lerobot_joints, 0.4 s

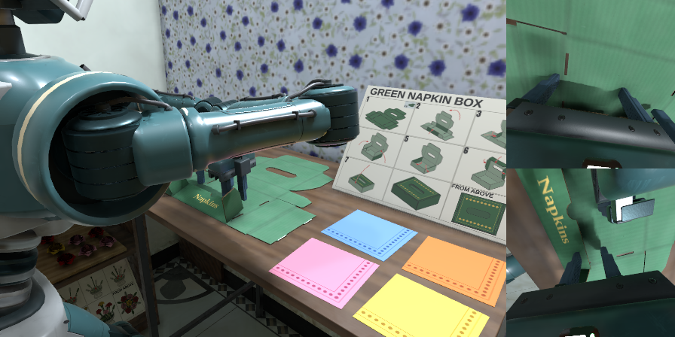R joints 92 24 -101 107 85 -79 -6, 411 -48 31, 8 -1 -100, 100 -1 8, 36. L joints 81 27 -90 97 82 -86 68, 453 81 15, 1 0 -100, -2 -100 0, 110. Torso joints 330. Base. Camera -130 -625 421, 67 64 -37, 69 -73 -1
{"right_j1.pos": 92.4, "right_j2.pos": 23.8, "right_j3.pos": -101.5, "right_j4.pos": 106.7, "right_j5.pos": 84.8, "right_j6.pos": -79.1, "right_j7.pos": -6.1, "right_grip.pos": 33, "left_j1.pos": 81.4, "left_j2.pos": 27.4, "left_j3.pos": -90.4, "left_j4.pos": 96.6, "left_j5.pos": 81.6, "left_j6.pos": -86.5, "left_j7.pos": 68.2, "left_grip.pos": 100, "t1.pos": 329.5, "forward.pos": 0.0, "left.pos": 0.0, "turn_left.pos": 0.0}

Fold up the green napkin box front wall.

{"right_j1.pos": 93.8, "right_j2.pos": 24.8, "right_j3.pos": -100.4, "right_j4.pos": 110.2, "right_j5.pos": 85.8, "right_j6.pos": -80.5, "right_j7.pos": -3.9, "right_grip.pos": 33, "left_j1.pos": 80.7, "left_j2.pos": 26.5, "left_j3.pos": -91.9, "left_j4.pos": 95.4, "left_j5.pos": 80.3, "left_j6.pos": -86.6, "left_j7.pos": 68.8, "left_grip.pos": 100, "t1.pos": 327.9, "forward.pos": 0.1, "left.pos": 0.0, "turn_left.pos": 0.0}
